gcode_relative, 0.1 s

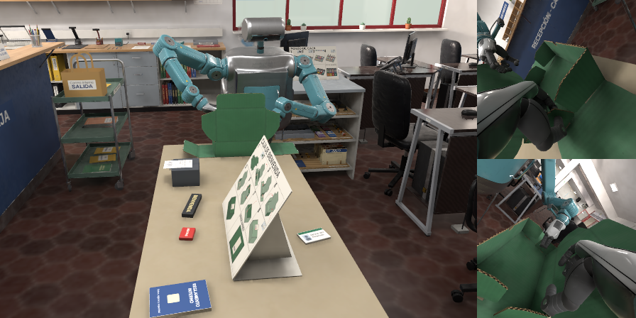R 418 -254 123, 21 19 -96, 22 95 23, 28, tips 16 17 106, 16 77 107, 6 44 74. L 431 -58 30, 29 -3 -96, 13 99 0, 0, tips 17 -35 106, 20 -49 107, 7 -48 66. Base. Camera 2173 -489 715, -91 16 -39, 18 98 0

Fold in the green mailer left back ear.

T1 G91 G1 X-3.0 Y-9.3 Z-6.9 A-2.8 B0.2 C1.6 S27.5
T2 G91 G1 X0.0 Y0.0 Z0.0 A0.0 B0.0 C0.0 S0.3
